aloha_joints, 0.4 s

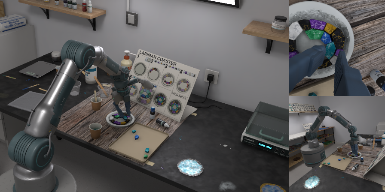R joints 14 41 88 -10 42 132, 656 -192 39, 12 -16 -98, 64 -74 20, 22. Torso joints 45. Base. Camera -878 -606 1034, 85 18 -49, 24 -97 5
[0.252, 0.711, 1.539, -0.183, 0.735, 2.308, 0.24, 0.045, 0.000, 0.000, 0.000]

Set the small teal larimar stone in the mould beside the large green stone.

[0.330, 0.634, 1.672, -0.035, 0.603, 1.664, 0.18, 0.045, 0.000, 0.000, 0.000]
